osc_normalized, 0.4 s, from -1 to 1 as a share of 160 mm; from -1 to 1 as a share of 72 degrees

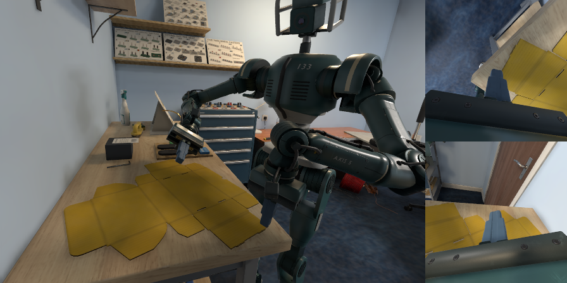R 556 -27 1041, 62 71 -32, 75 -42 51, 0. L 468 224 952, 1 -11 -99, 21 -97 11, 0. Base. Camera 839 460 1267, -61 -74 -29, -78 62 5

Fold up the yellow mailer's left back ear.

[-0.143, -0.208, -0.342, 0.021, 0.517, -0.359, 1.00, 0.402, -0.501, -0.048, 0.048, -0.006, -0.097, 1.00, 0.000, 0.000, 0.000]
